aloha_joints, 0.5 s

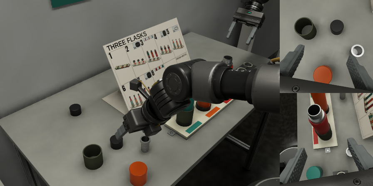R joints 113 49 -124 127 -28 1 -88, 469 -156 230, 19 61 -77, 96 -29 0, 74. L joints 100 56 -118 85 -38 -2 -96, 663 450 156, 53 -13 -84, -53 -82 -21, 78. Torso joints 760. Base. Camera 413 944 687, 34 -74 -58, -91 -42 0
[1.740, 0.983, -2.067, 1.490, -0.668, -0.042, -1.671, 0.71, 1.973, 0.856, -2.165, 2.224, -0.494, 0.016, -1.531, 0.68, 0.760, 0.000, 0.000, 0.000]

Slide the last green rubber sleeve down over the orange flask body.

[1.401, 0.825, -1.913, 1.043, -0.264, -0.061, -1.401, 0.71, 2.177, 1.036, -2.175, 2.194, -0.886, 0.261, -1.658, 0.68, 0.761, 0.000, 0.000, 0.000]
